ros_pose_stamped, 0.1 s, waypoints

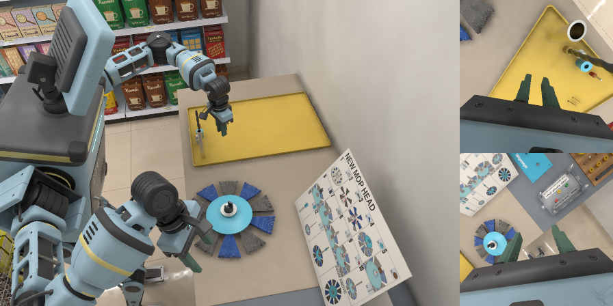R 437 -423 357, 32 -14 -94, -39 -92 0, 60. L 510 223 123, 1 0 -100, -49 87 0, 22. Base. Camera 507 -802 1073, 2 69 -73, 100 -8 -5
right_pose: {position: {x: 0.4371, y: -0.4231, z: 0.3567}, orientation: {x: 0.965, y: -0.195, z: 0.171, w: 0.036}}
right_gripper: {position: 0.0603}
left_pose: {position: {x: 0.5100, y: 0.2228, z: 0.1226}, orientation: {x: -0.252, y: 0.968, z: 0.000, w: 0.003}}
left_gripper: {position: 0.0218}
base: {forward: 0.0000, left: 0.0000, turn_left: 0.000}

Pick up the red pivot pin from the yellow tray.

right_pose: {position: {x: 0.4363, y: -0.4232, z: 0.3568}, orientation: {x: 0.966, y: -0.195, z: 0.168, w: 0.037}}
left_pose: {position: {x: 0.4936, y: 0.2591, z: 0.1222}, orientation: {x: -0.241, y: 0.970, z: 0.000, w: 0.001}}
base: {forward: 0.0001, left: 0.0001, turn_left: 0.000}
